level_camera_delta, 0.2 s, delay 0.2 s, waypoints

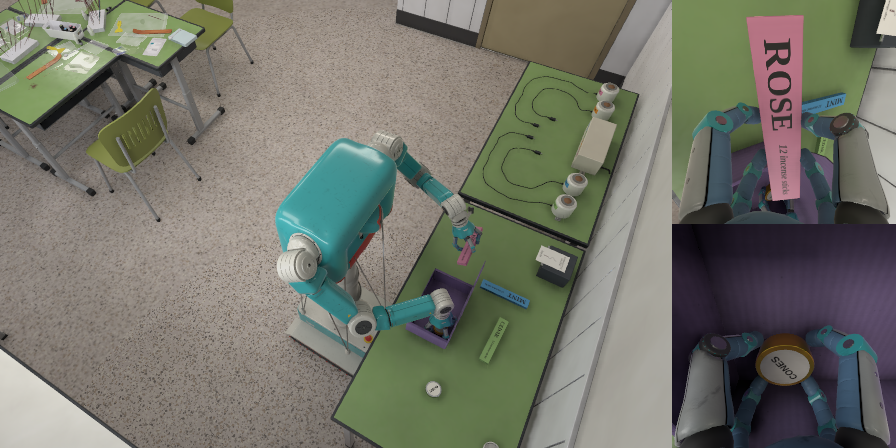R 337 1702 616, 13 99 -7, 96 -11 26, 59, tips 0 -36 122, 37 0 122, 0 36 123, -34 0 123. L 465 1575 901, 41 87 -28, 90 -33 29, 47, tips 0 28 123, 36 0 122, 0 -32 123, -30 0 122. Base. Camera 2501, -3 84 54, 100 4 0

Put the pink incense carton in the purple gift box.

R496488500500499501506t500495501i507500502m500500500r501500500 L492494493489515504485t500495499i493495499m496515495r513495496 B500500500
